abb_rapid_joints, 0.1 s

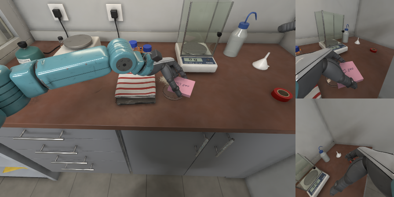R joints 11 126 30 139 -100 77 -12, 460 -308 1196, 77 27 -58, 20 -96 -18, 96, tips 15 -12 123, 21 106 124, 4 106 125. L joints 89 23 -82 95 74 -39 67, 523 -102 996, -27 -66 -70, -92 38 0, 49, tips 16 -3 127, 16 -90 128, 6 -45 63. Torso joints 255. Camera 169 2 1308, 67 2 -74, 3 -100 0
T_ROB_R: MoveAbsJ [11.0,126.5,30.0,138.7,-100.0,76.7,-11.9], vmax, fine, tool0;
T_ROB_R: g_MoveTo 96.0;
T_ROB_R: Set_thumb [15.0,-12.0,123.1];
T_ROB_R: Set_index [21.2,105.6,124.3];
T_ROB_R: Set_middle [4.0,106.3,125.3];
T_ROB_L: MoveAbsJ [88.9,22.7,-81.6,94.6,74.0,-38.8,67.0], vmax, fine, tool0;
T_ROB_L: g_MoveTo 49.4;
T_ROB_L: Set_thumb [16.4,-3.3,126.9];
T_ROB_L: Set_index [15.9,-90.4,127.8];
T_ROB_L: Set_middle [6.3,-45.0,62.5];
Set_torso [254.9];

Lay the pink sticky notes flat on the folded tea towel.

T_ROB_R: MoveAbsJ [10.7,126.6,29.9,138.8,-100.3,76.6,-11.5], vmax, fine, tool0;
T_ROB_L: MoveAbsJ [87.8,29.8,-80.7,99.2,65.9,-39.9,76.9], vmax, fine, tool0;
T_ROB_L: g_MoveTo 34.0;
T_ROB_L: Set_thumb [17.0,-12.3,127.8];
T_ROB_L: Set_index [16.1,-81.5,128.7];
Set_torso [256.2];
